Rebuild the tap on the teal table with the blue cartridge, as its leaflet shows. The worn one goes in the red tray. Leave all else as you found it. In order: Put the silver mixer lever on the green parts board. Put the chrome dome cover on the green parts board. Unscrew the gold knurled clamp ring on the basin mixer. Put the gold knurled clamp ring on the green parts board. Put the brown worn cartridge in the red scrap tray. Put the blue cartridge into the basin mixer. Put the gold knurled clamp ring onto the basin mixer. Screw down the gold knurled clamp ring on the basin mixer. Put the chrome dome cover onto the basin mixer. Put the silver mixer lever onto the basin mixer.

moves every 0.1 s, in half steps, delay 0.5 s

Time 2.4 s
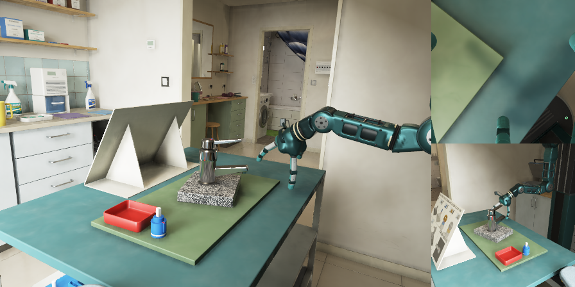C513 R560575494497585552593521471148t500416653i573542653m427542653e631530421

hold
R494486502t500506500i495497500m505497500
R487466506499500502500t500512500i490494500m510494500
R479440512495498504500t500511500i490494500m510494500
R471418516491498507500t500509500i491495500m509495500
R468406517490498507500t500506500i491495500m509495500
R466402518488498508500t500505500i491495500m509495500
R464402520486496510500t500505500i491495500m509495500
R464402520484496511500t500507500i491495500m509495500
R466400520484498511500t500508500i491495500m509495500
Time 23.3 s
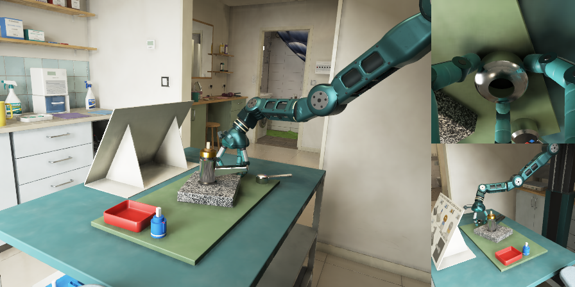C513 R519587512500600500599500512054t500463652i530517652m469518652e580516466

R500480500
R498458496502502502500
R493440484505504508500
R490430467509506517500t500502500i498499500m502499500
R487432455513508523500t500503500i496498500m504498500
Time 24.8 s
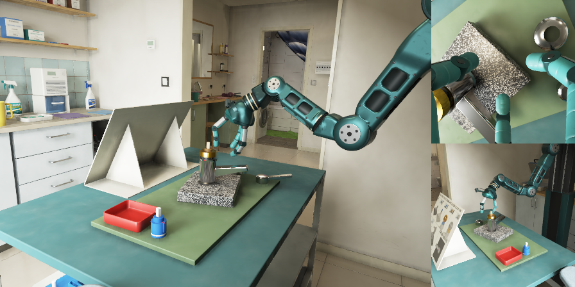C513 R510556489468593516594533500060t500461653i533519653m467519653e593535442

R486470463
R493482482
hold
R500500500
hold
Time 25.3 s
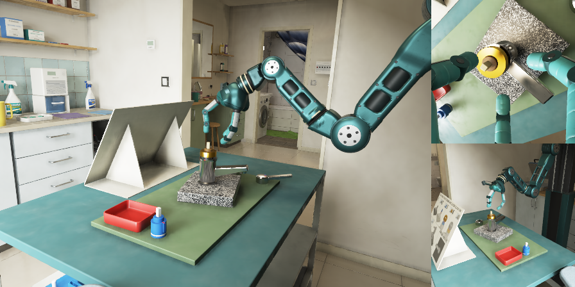C513 R503543471468594514594534490061t500460653i533519653m467519653e586534437

R500502500
R494510502498500496500
R488520505495500490500
R481528509491500479500
R477532511490500473500
R475534508488500471500
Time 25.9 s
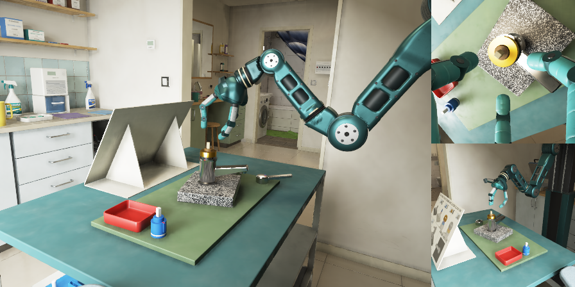C513 R502540468468594513594534490061t500460653i533519653m467519653e584533437

R480534507488502471500
R486536505489500477500
R492536503493500484500t500503500i498499500m502499500
R498534504t500506500i495497500m505497500
R500528500500500498500
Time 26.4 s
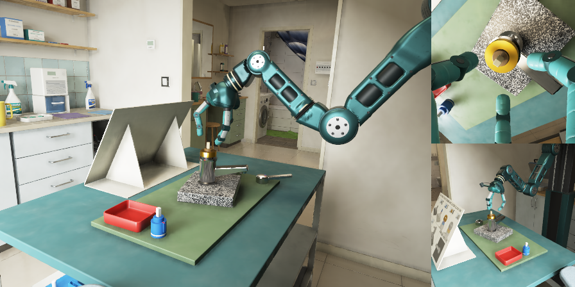C513 R498547470484598507598517488061t500460653i533519653m467519653e575526441

R500516500t500506500i495497500m505497500
R500504500t500506500i495497500m505497500
Rt500506500i495497500m501500500
Rt500503499i497498499m504498499
Rt500508497i491495496m510494496
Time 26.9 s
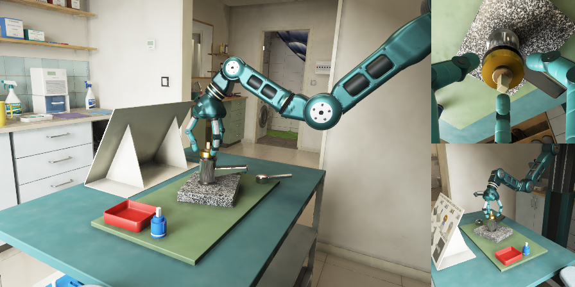C513 R496557471500600500599500487054t500465653i531518653m470518653e570522443

Rt500513495i485491493m517490493
R500500500500496500500t500515494i483490492m518490492
R500500500500458500500t500514495i484491493
R502500500500416500500m517490493
R500500500500394500500
R500500500498390500500
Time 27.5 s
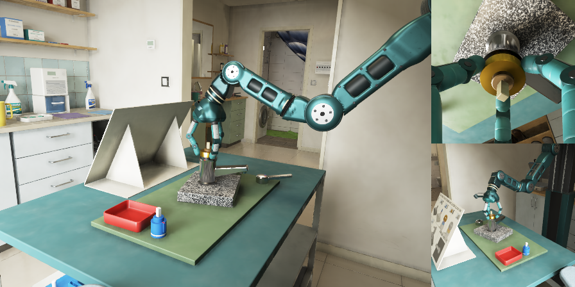C513 R496558471500600500599500488045t500469653i526515652m473516652e570522442

R502500500498390500500
R500500500500390500500t500511496i487493495m514492495
R500500500500400500500t500504499i495497499m505497499
R500500502500412500500t500499500i501500500m499500500
R500500500500426498500t500499500
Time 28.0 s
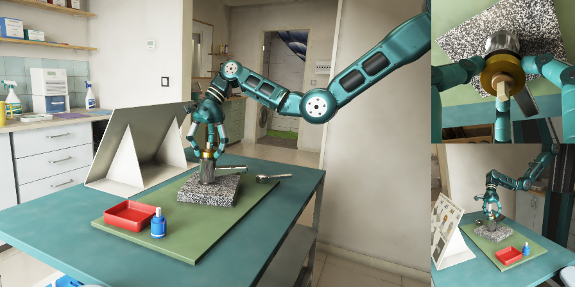C513 R496558471500600501588499547045t500469652i526515652m473516652e568518447

R500500500500458498500t500499500i501501500m499501500
R500500500500498500500t500498500i502501500m498501500
R500500500500540500500t500496500i504502500m496502500
R502500500500570500500t500496500
R502500500500588500500
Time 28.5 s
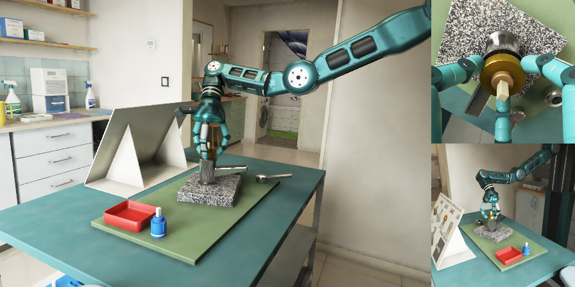C513 R496558471500600501510500600048t500467653i528516652m472516652e555496456

R502500500500600500500
R500500500500608500500
R500500498500612502500
R500500496500612502500t500506500i496497500m504498500
R500500496500610500500
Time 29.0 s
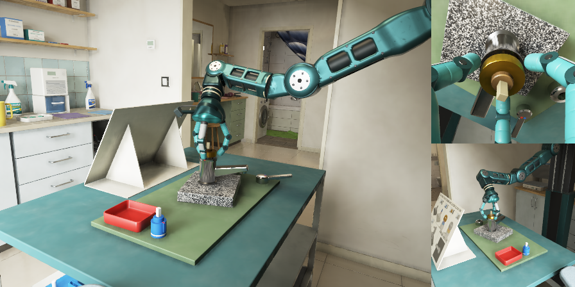C513 R496558471501600501539499592056t500463653i531518652m468518652e559503455

R500500498500586500500t500506500i496497500m504498500
R498500500502542500500t500501500i496497500m504498500
R500502500502486500500i496497500m504498500
R502502500500432500500t500505499i496498499m504498499
R502500500500398500500t500510497i490494496m510494496
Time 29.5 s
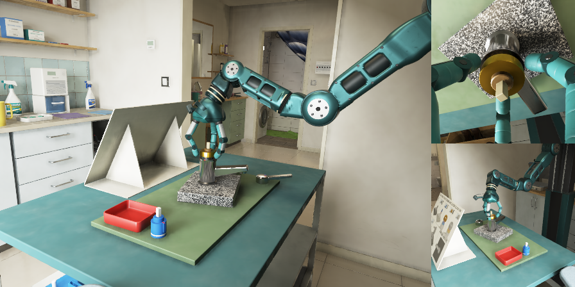C513 R496558471500600500599500515053t500465653i530517652m469518652e569520446

R500500500500388500500t500516495i484491493m515491494
R500500500498388500500t500516494i484490493m515491494
R500498500498388500500m515491494
R500498500500394500500t500508497i492495497m507496497
R500498500500406500500t500499500i500500501m499500500
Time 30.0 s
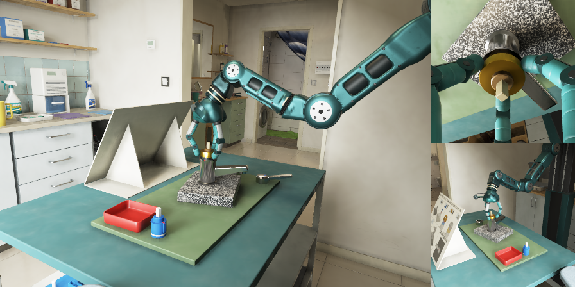C513 R496558471500600500598500519047t500467653i527516653m473516653e570521444

R500498500500418500500t500499500i501501500
R500498500500446500500t500498500i501501500m499501500
Rt500498500i502501499m498501500
R500500500500522498500t500497500i502501500m497501500
R500500500500560498500t500497500i504502500m496502500
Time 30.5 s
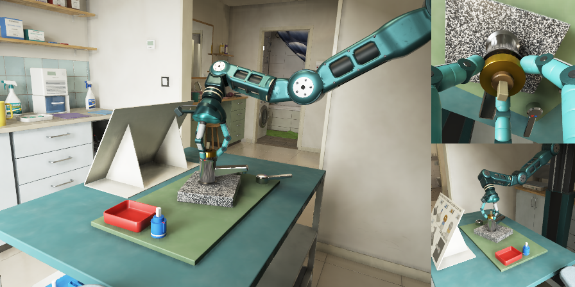C513 R496558471500600500528500596046t500468653i527515653m473516652e559503455

R500500500500582500500
R502500500500596502500
R502502500500606502500
R502502498500610500500
R500500496500612500500t500504500i497498500m503498500
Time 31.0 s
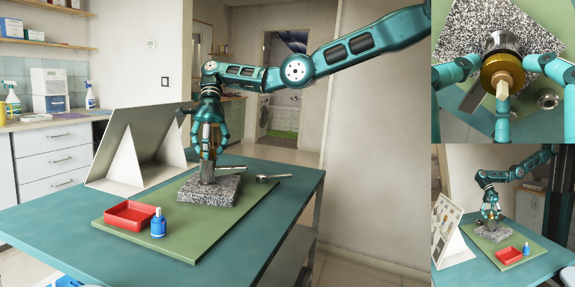C513 R496558471501600501525499597054t500464653i530517653m470517652e557501455

R498500498500612500500t500506500i495497500m504498500
R498500498500600502500t500506500m504498500
R498500498500560502500t500506500i495497500m504498500
R500500500502510500500t500501500i495497500m504498500
R502500500502452498500t500502499i498499499m501499500
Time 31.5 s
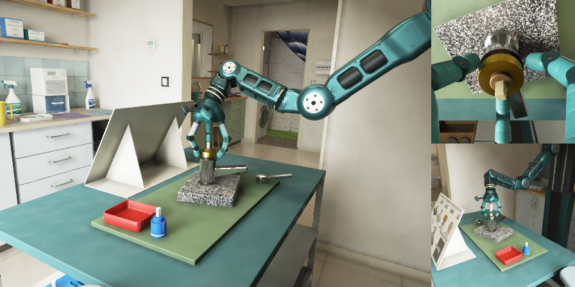C513 R496558471501600500590499543058t500463653i532519653m468518652e567516449

R502502500500408498500t500507497i491495496m507496497
R500500500498390500500t500514495i486492494m513492495
R500500500498388500500t500516495i483490493m516491494
R500500500500388500500t500515495m515491494
R500498500500392500500t500510497i488493496m511494496
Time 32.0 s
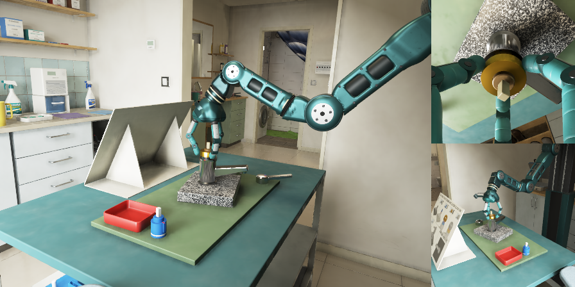C513 R496558471500600500600500501048t500468653i528516653m472516653e570521444

R500498500498402500500t500503499i497498499m503498499
R500500502498412500500t500499500i501500500m499500500
R500498500500432500500t500498500i501501500m499501500
R500498500500464500500t500498500i502501500m498501500
Rt500498500i502501500m498501500
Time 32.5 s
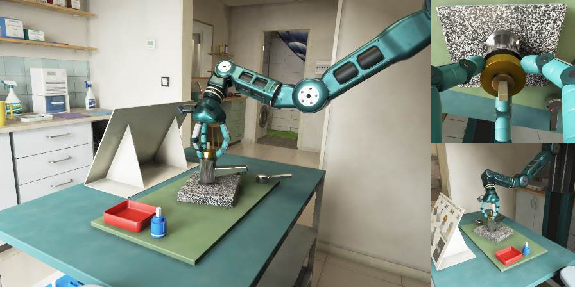C513 R496558471500600501559499581045t500469652i527515652m473515652e564512451

R500500500t500497500i503502500m497502500
Rt500497500
hold
R500500500500516500500
R500500500500548500500
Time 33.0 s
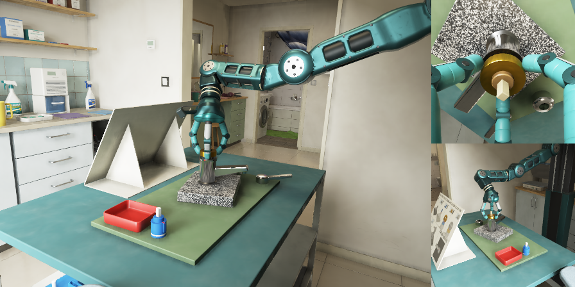C513 R496558471500600500504500600051t500466653i529517652m471517652e554494456

R502500500500574500500
R502500500500590500500
R502500500500602500500m499500500
R502500498500610500500
R500500498500612500500t500502500i499499500m501500500
R498500498500612500500t500505500i495497500m504498500
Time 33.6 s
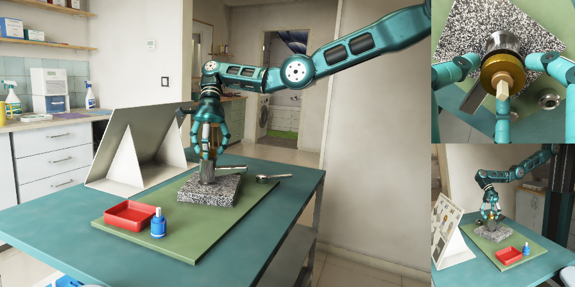C513 R496558471500600500520500598057t500463653i532518653m468518652e557500455

R500502498500610500500t500506500
R500500498502578502500t500505500i495497500m504498500
Rt500501500i495497500m504498500
R500500498500474498500t500502499i499499499m501500500
R502502500500422498500t500507498i492495497m506496498
